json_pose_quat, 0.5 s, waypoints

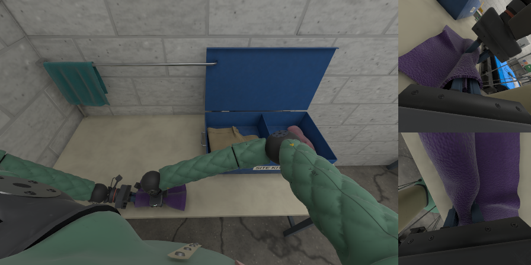R 340 307 17, 0 0 -100, 93 36 0, 25. L 317 382 34, 34 -88 -33, -74 -47 48, 10. Base. Head 20 49. Camera 133 37 859, 61 22 -76, 34 -94 0
{"right": {"position": [0.340, 0.307, 0.017], "rotation": [0.001, 0.564, 0.826, 0.001], "gripper": 0.025}, "left": {"position": [0.317, 0.382, 0.034], "rotation": [0.441, 0.769, -0.268, 0.376], "gripper": 0.010}, "base": [0.000, 0.000, 0.000], "head": [0.351, 0.851]}

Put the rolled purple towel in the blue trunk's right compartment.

{"right": {"position": [0.340, 0.307, 0.016], "rotation": [0.000, 0.564, 0.826, 0.000], "gripper": 0.022}, "left": {"position": [0.317, 0.397, 0.034], "rotation": [0.439, 0.768, -0.270, 0.379], "gripper": 0.022}}
